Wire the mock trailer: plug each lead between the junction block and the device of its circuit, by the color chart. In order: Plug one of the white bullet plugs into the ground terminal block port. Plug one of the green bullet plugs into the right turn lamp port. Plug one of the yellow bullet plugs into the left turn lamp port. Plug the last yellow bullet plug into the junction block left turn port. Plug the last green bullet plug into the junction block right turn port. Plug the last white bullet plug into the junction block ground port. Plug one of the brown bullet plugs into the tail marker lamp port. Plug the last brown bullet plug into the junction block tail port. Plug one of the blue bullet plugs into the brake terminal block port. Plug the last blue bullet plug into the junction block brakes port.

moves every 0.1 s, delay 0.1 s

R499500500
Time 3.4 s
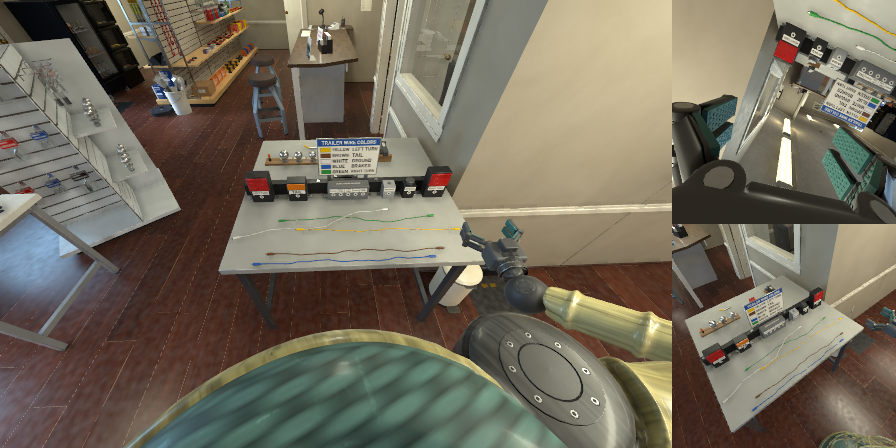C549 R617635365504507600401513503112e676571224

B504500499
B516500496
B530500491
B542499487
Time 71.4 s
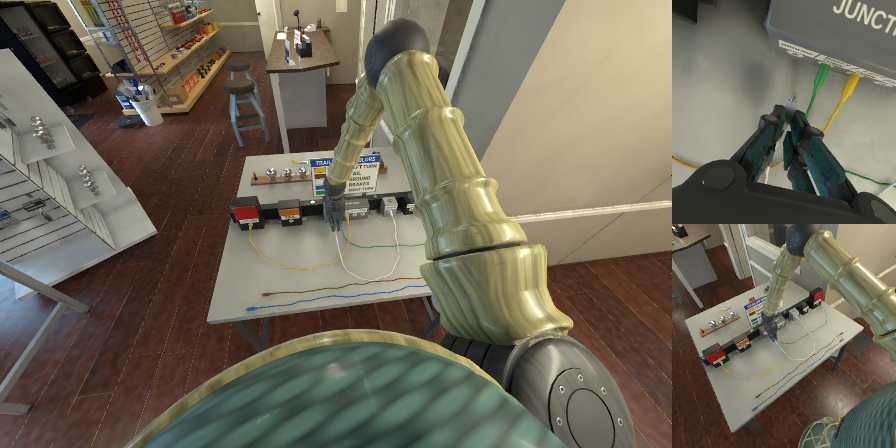C549 R501696421500600500599500513011e529530375

R491514513
R491515516
R492511515
R495505512
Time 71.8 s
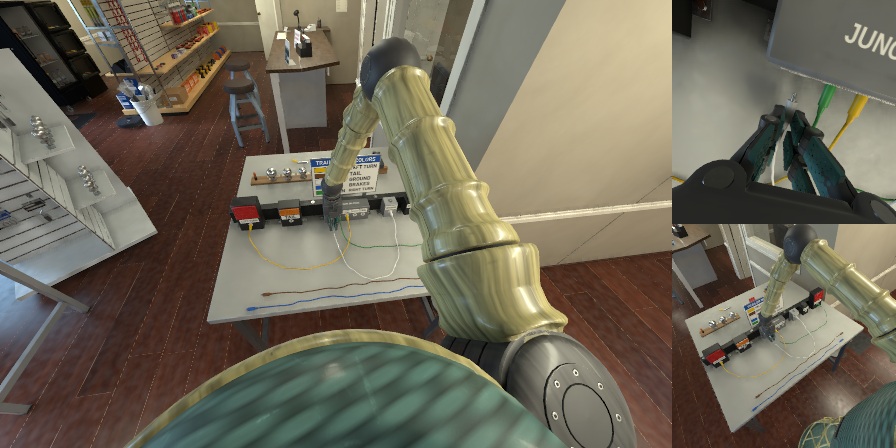C549 R498701427500600500599500513011e528537377

R498500509
R499499508
R499499508
R498500508
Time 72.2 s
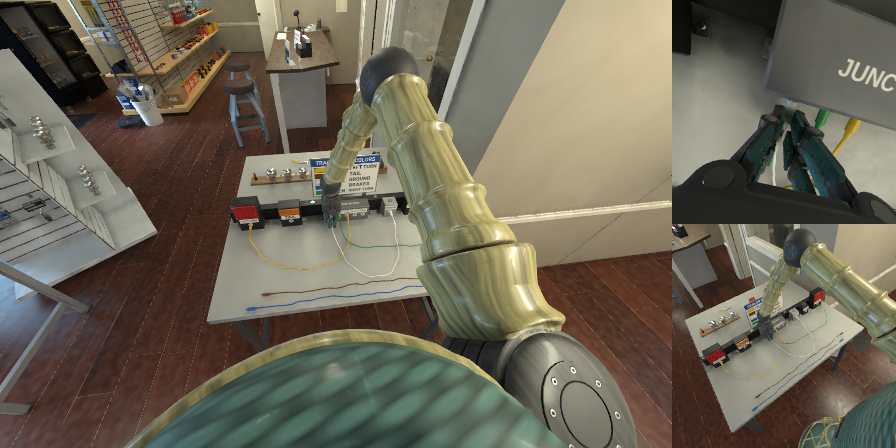C549 R497702432500600500599500513011e528540379

R498499509
R498499510
R498500510
R499500509
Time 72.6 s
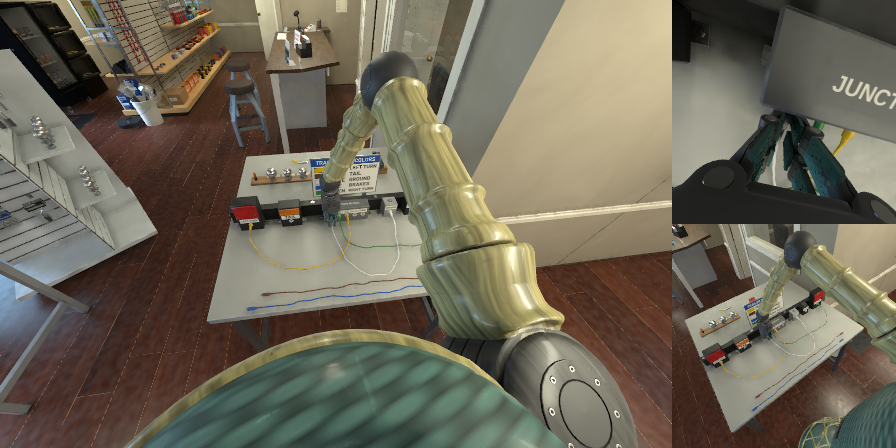C549 R496702434500600499599500513011e529542379

hold
hold
R499500504
R500500499
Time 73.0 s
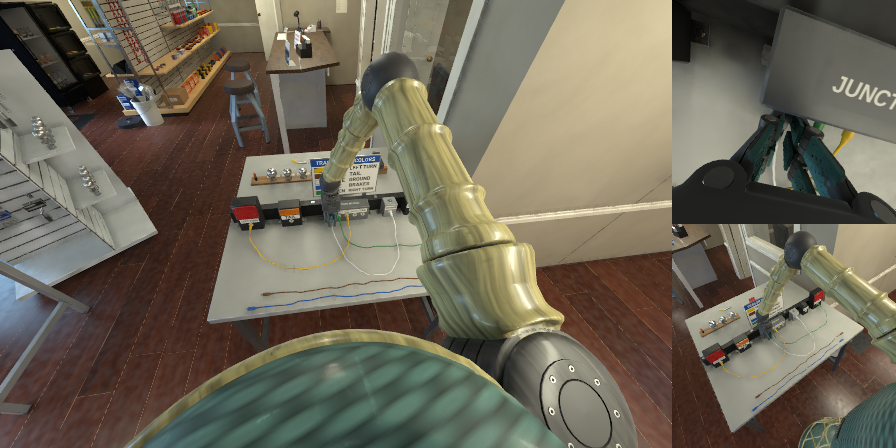C549 R496702434500600498599500513011e529543380

R500500498
hold
hold
hold
hold
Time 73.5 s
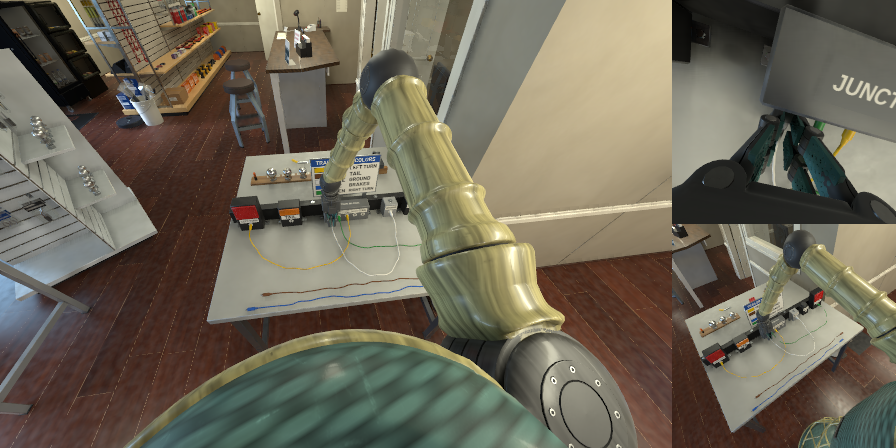C549 R496702433500600500599500513011e528541379

R500499499500500500511
R499500500
hold
hold
R500499500
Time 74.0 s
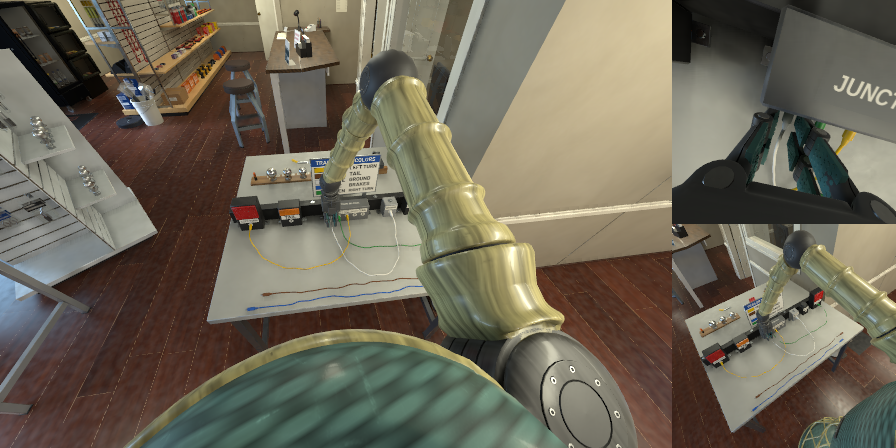C549 R496702433500600500599500513022e528541379

hold
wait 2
R498489494e503490497
R494479487500498500506
R485479475500490500500
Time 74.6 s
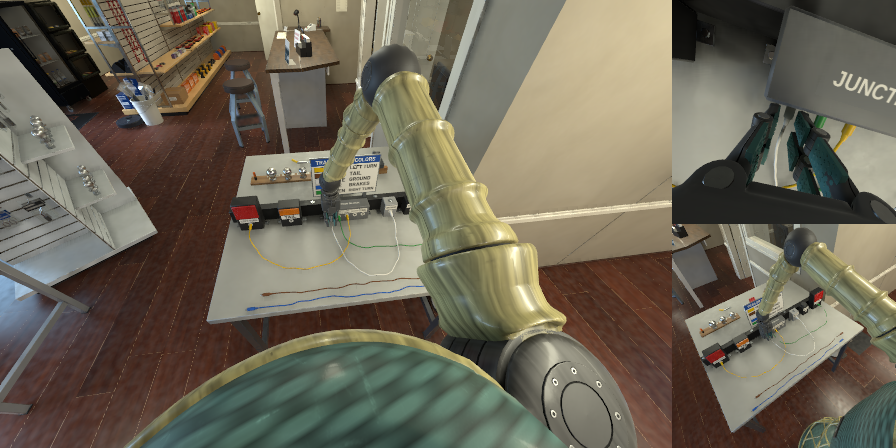C549 R496699432500600500599500514022e529539378

R476486462500481500517
R470493456500476499500
R469497454500475499514
R469498453499474500500
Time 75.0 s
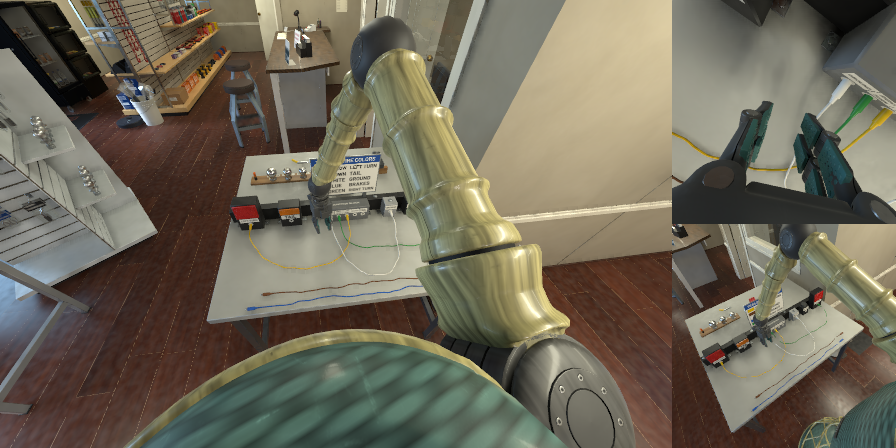C549 R485693415500600501591499542043e523529373

R470498453499474500509
R469498454499475500500
R469498454499475500500e474491487
R468498453500475500500e472492485
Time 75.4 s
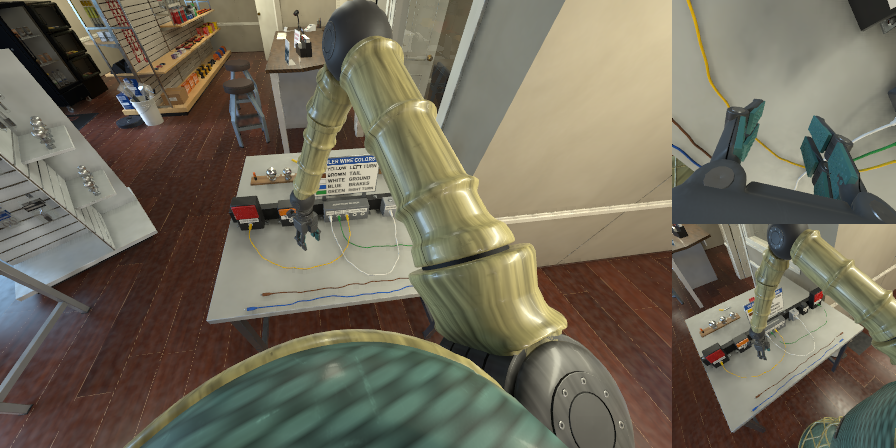C549 R471693395500600500567500574060e510524367

R469498453500475500500
R469498453499475500500
R469498453499475500500
R469500453500475500500
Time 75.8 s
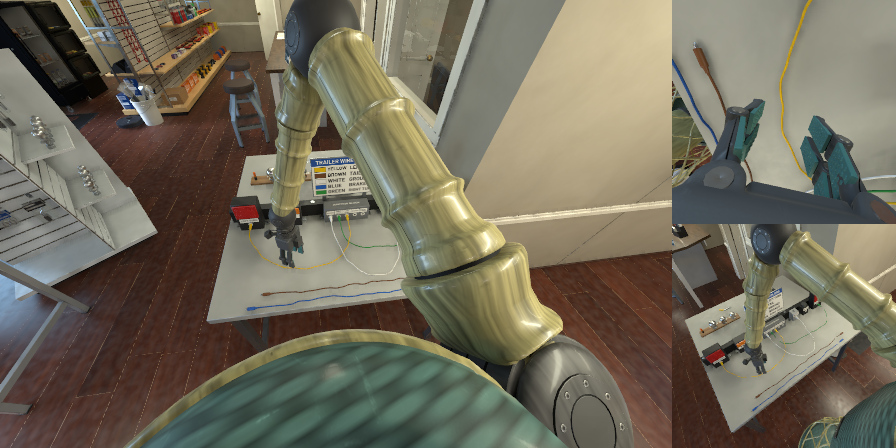C549 R457692374500600500534500594060e497520360

R469502454500475500500
R471508457500476500500
R476513463500479500500
R483514473499486500500
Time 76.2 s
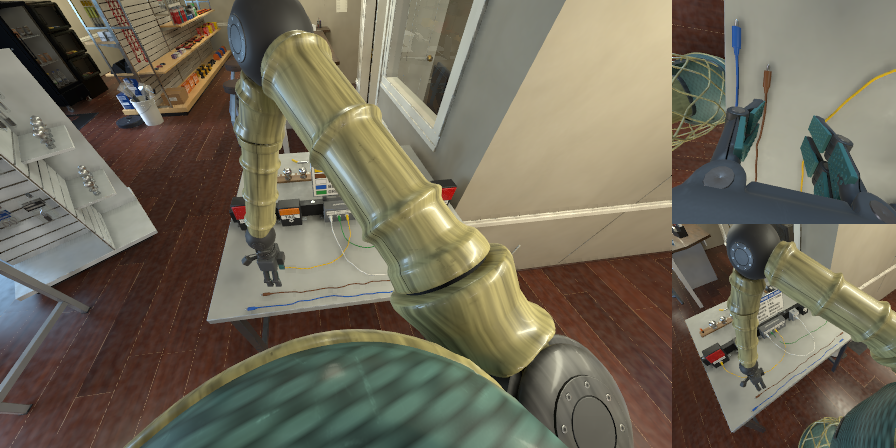C549 R444694354500600501497499600060e480520349

R489511483499493500500
R495506493
hold
hold
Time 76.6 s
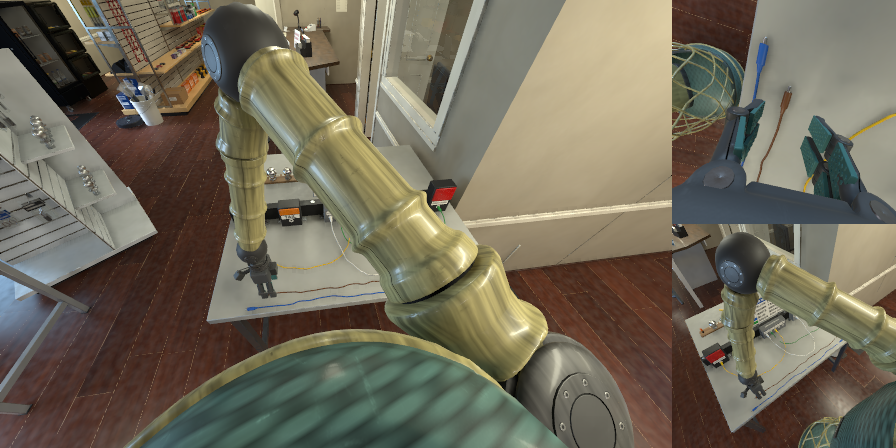C549 R440698348500600500487500599060e471523344

R500508499500500500468
R499516498
R499521498
R499522498
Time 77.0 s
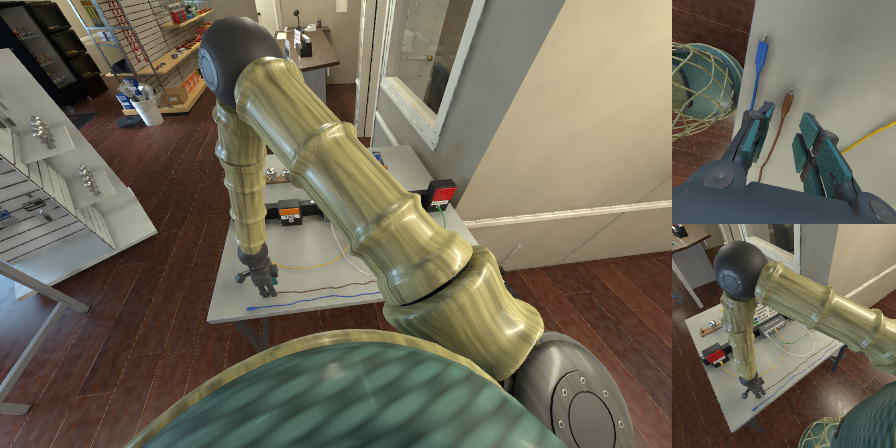C549 R440702347500600500487500599028e469527344

R500518498
R500512500
R500506500
hold
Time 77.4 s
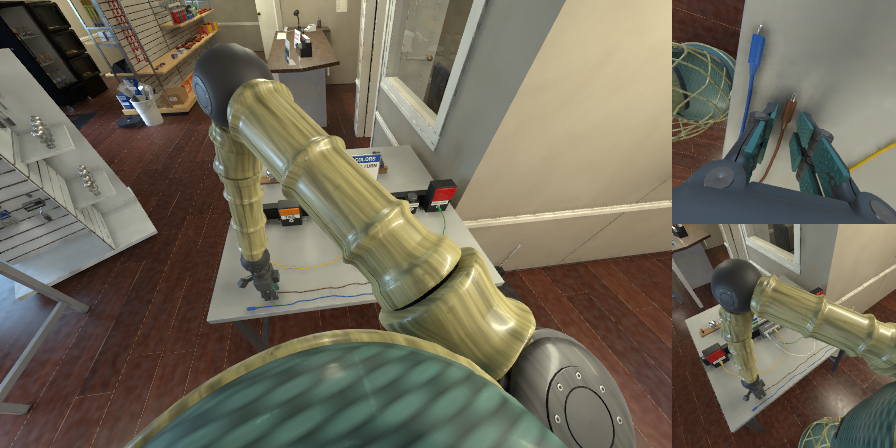C549 R440709347500600500487500599028e464533343

hold
R500501500500499500472
hold
hold
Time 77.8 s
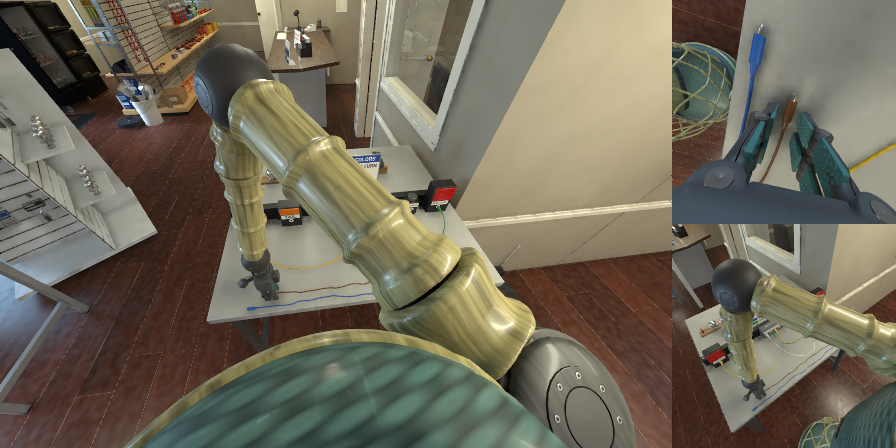C549 R440709347500600499486500599024e465533344

hold
hold
hold
R499491500500502500500
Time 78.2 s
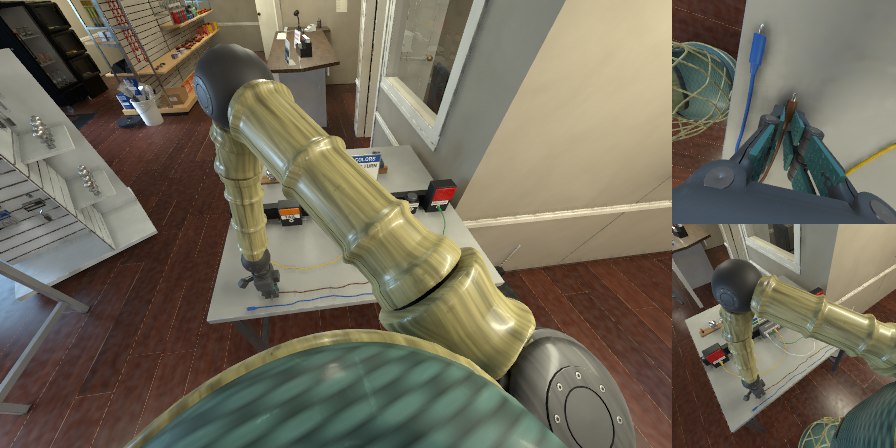C549 R440710347500600500486500599011e464534344

R500480501500506500500e510482501
R502470505500513500500e518475503
R504468512500520500500e523475506
R506475523500523500500e529482514
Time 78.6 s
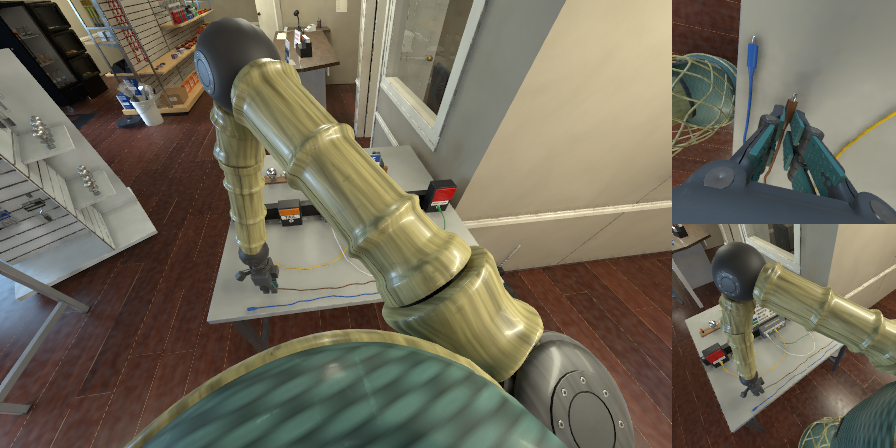C549 R440700349500600500501500600011e468527343

R507484534500524500500e530492520
R509492540500525500500e527499521
R510497540500525500500e523504519
R510499540500525500500e519506516
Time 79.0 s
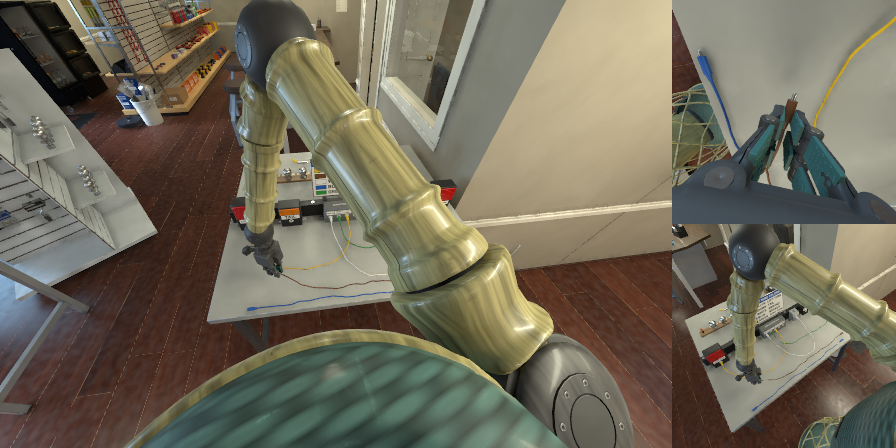C549 R444694363500600500538500593011e481522350

R509499540500525500500e518506515
R510499540501525500500e517506514
R510499540501525500500e515506512
R510498541500525500500e513507511
